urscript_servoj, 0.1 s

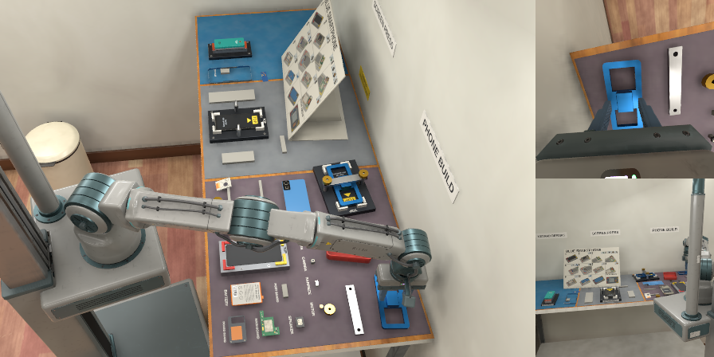R joints 38 75 27 36 -28 73 -91, 684 -359 36, 0 -1 -100, -94 34 -1, 47. Torso joints 561. Base. Camera 183 -794 1238, 22 58 -78, 94 -35 0
servoj([0.6553, 1.3018, 0.4775, 0.6258, -0.4910, 1.2730, -1.5961])
rq_move(145)
set_torso([0.561])
set_base([0.000, 0.000, 0.0000])

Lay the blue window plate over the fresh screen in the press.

servoj([0.6541, 1.3188, 0.4738, 0.6252, -0.4922, 1.2557, -1.5955])
set_base([0.000, 0.000, -0.0001])
